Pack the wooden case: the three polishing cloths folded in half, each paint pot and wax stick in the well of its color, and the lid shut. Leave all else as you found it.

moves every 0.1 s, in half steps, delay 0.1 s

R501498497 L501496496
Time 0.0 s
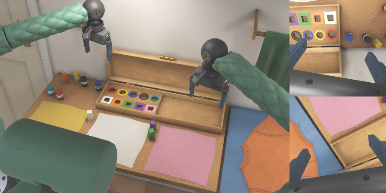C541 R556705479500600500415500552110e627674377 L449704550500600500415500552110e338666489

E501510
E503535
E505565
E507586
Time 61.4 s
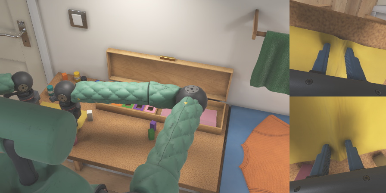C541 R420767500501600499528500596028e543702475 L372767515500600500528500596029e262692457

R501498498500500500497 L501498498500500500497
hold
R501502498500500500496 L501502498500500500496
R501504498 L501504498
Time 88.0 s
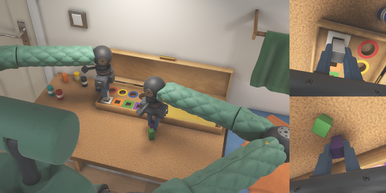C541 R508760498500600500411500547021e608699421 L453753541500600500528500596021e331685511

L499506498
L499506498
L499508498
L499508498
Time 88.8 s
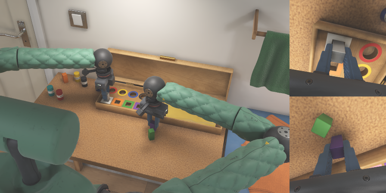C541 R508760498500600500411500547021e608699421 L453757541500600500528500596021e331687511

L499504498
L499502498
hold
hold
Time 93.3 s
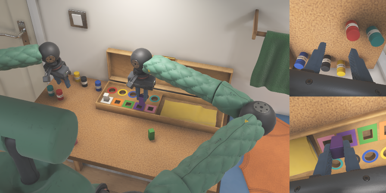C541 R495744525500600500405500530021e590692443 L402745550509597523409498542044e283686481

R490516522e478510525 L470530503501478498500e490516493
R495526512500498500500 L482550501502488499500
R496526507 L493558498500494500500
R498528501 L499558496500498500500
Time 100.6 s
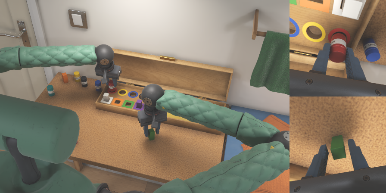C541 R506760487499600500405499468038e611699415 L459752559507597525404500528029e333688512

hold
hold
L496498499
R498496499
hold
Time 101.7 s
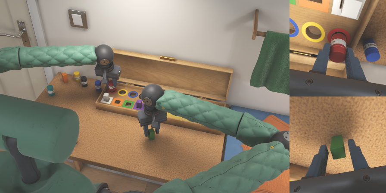C541 R506760487499600500405499468038e610699415 L459752559507597525404500528029e333688511

L498504499
L499504498
L499504498
L499506498
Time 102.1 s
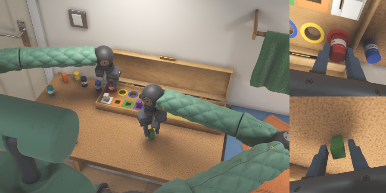C541 R506760487499600500405499468038e610699415 L459754559507597525404500528029e333689512

L498508499
L498508499
L499506498
L499506498
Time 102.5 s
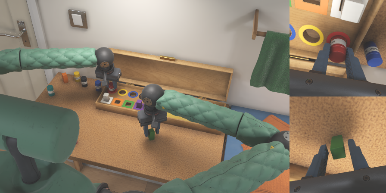C541 R506760487499600500405499468038e610699415 L459756559507597525404500528029e333690512

L499506498
L498504499
hold
L499498498
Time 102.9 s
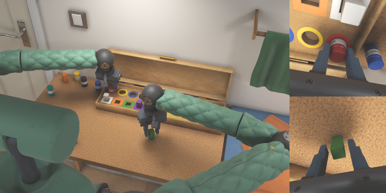C541 R506760487499600500405499468038e610699415 L459758559507597525404500528029e333691512

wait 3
R498496501500500500496 L498498499500500500510
L498498499500500500507
hold
R499498498500500500496 L499498498
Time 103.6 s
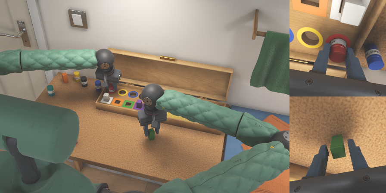C541 R506760487499600500405499468034e610699416 L459758559507597525404500528037e333691512

hold
R499498496500500500496
hold
R498496499500500500496
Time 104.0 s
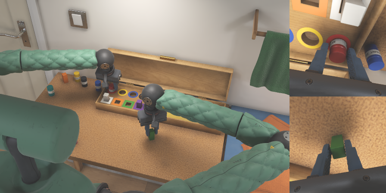C541 R506760487499600500405499468026e610699416 L459758559507597525404500528036e333691512

hold
R498498499502500499496
R499498498
hold
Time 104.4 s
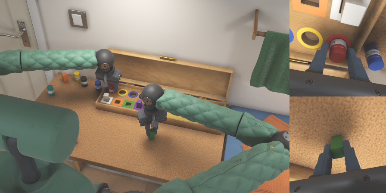C541 R506760487499600500405499468021e610699416 L459758559507597525404500528036e333691512

hold
hold
hold
R498480499e497508505 L499482498e509492504
R498460499499502498500e496484509 L498466499
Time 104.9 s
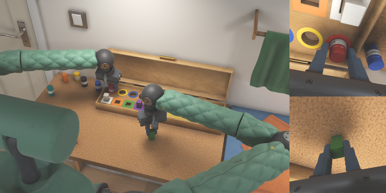C541 R506760487499600500405499468021e610699415 L459758559507597525404500528036e333691512

R498438501499506498500 L496448499
R495426504499508498500 L490446501
R489428514498510499500 L479450508
R483444526498514501500 L466464512500500500503
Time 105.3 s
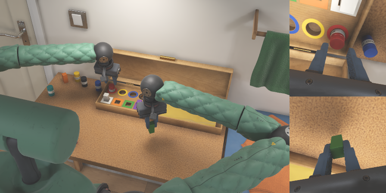C541 R505746488500600500404500473021e609692418 L457747560507597525404500528036e331686511

R474466545500518500500 L454480520e474496491
R465482558500522500500 L446490522500500500504e469496488
R461492566500524500500 L441494526
R459496566502524499500 L439496526
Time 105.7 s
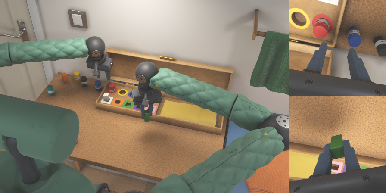C541 R500741498500600499401500486021e605690425 L448745564507597525404500528040e326684509

R457494569502524499500 L437494527
R457494569502524499500 L438496524500500500503
R459496568500524500500e446498564 L440496524e473506487
R461496568500524500500 L440498524e471504486
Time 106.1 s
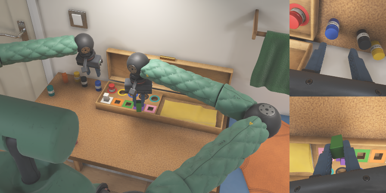C541 R490741514500600499400500506021e592690441 L434745570507597525404500528043e314685504

R461496568502524499500 L446504522
R463498565502522499500 L453512518
R465506560502520501500 L467526514
R473518550502518501500 L479538508
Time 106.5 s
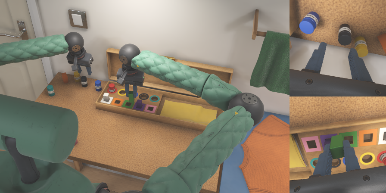C541 R483741527501600499402501520021e584689449 L424747575507597525404500528043e309686501

R482534532502512499500 L492546502
R492542517502506499500 L498544499e510524507
R497542505 L499538498e512520507
R499532498 L499526498e512514507
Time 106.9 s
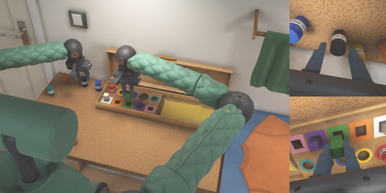C541 R480749534500600499404501528021e578692454 L422757576507597525404500528043e308690500

R499516498 L501514496
hold
L501496498
R501498496
hold
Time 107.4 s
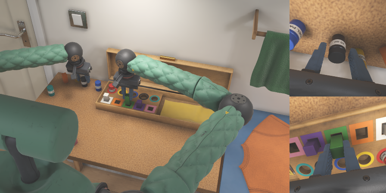C541 R479752534500600500404500527021e578695454 L422760576507597525404500528043e308691500

hold
R503496497 L503496497
R505498496 L505494496
hold
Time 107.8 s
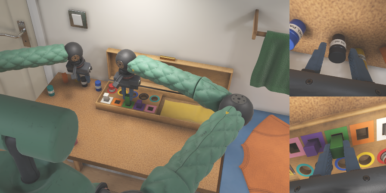C541 R480752534500600500404500527021e578695454 L422760575507597525404500528043e308692500

hold
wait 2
R499498498
R499500498
R499502498
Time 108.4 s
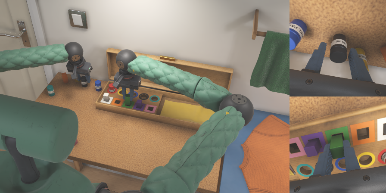C541 R480753534500600500404500527021e578695454 L422760575507597525404500528043e308691500

R499502498
R499504498
R501504498
R501506496
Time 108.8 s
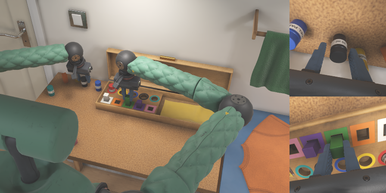C541 R480754534500600500404500527021e578695454 L422760575507597525404500528043e308691500

R501508496
R501508498
R502508499
R501506498
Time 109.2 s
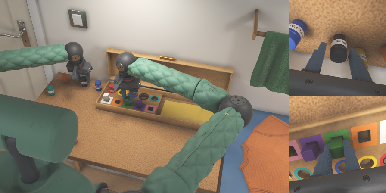C541 R480756534500600500404500527021e578697454 L422760575507597525404500528043e308691500

R501506498
R501504498
hold
hold
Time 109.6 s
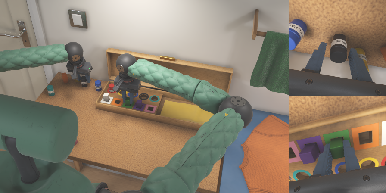C541 R480758534500600500404500527021e578698454 L422760575507597525404500528043e308691500

hold
R499498498500500500511 L501496498500500500496
hold
R501498498 L501498498500500500496
hold
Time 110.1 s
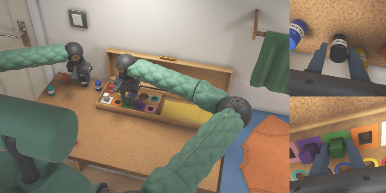C541 R480758534500600500404501527032e578698454 L422760575507597525404500528035e308691500

L501496498502500499496
hold
L499496498500500500496
hold
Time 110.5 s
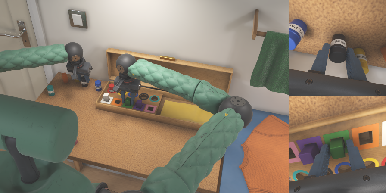C541 R480758534500600500404500527032e578698454 L422760575508596525404500528029e308692500

L501496498500500500496
hold
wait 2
R501478498
R499458496
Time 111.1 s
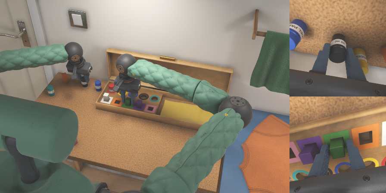C541 R480758534500600500404501527032e578697454 L422760575508597525404500528029e308692500

R493440492501502502500
R487438483 L501494498
R472452469500504500500 L501476498
R457472454500508500500 L503454497
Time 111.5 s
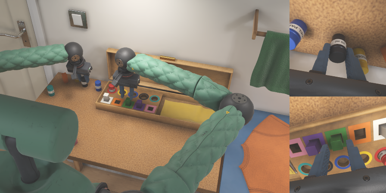C541 R478748532500600500404500528032e578693454 L422760575508597525404500528029e308692500

R446488443500510500500e482500516 L505432496
R443494440500510500503e480502516 L509422495501500502500
R440496438500510500500e476504519 L522430489
R440498438500510500500e475508520 L541444484
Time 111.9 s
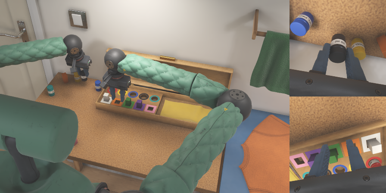C541 R468744522500600500406500534032e576691456 L423748575507596525404500528029e308687500

R438498437501510502500e473510522 L562468476
R438498437499512502500e471510523 L577482471
R440498438498512501500e467508524 L582494468
R440496438500510500500e466506525 L584494467
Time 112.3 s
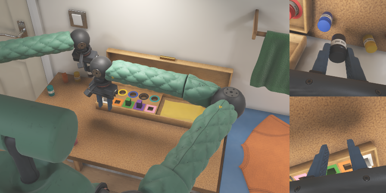C541 R455745509500600500409499542035e571691460 L435741571507597525404500528029e316684504

R440496436500510500503e464508525 L586496465
R440496436500510500500e462508526 L586494465
R440498436500510500500e460508526 L586496465
R438498437500510500500e456508527 L588494466
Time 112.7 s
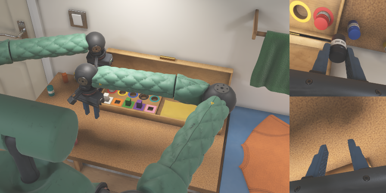C541 R442745497500600500412500548038e564691465 L452740565507597525404499528029e329683510

R438498439498510501500e457504525 L586496467
R441502440499510502500e453510524 L586496467
R452516449501508502500 L588496466e583500520
R466534462500506500500 L588494466
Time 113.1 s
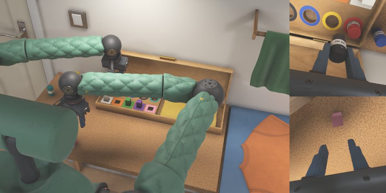C541 R429745484500600500416500555038e554690470 L470740558507597525404499528029e343682514

R481550478 L586494465
R490558488 L584498465
R498548494 L575506470e574512510
R499536496 L567518474e569512507
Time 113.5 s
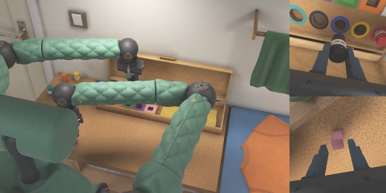C541 R424756479500600500418500557038e549698472 L489740551507597525404499528029e363681517

R499518498 L545532483
L525544486
L508542493
L505536496
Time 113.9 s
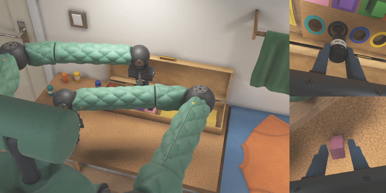C541 R424760479500600500418500557038e549700472 L497748548507597525404499528029e369685518

L503520497
hold
hold
hold
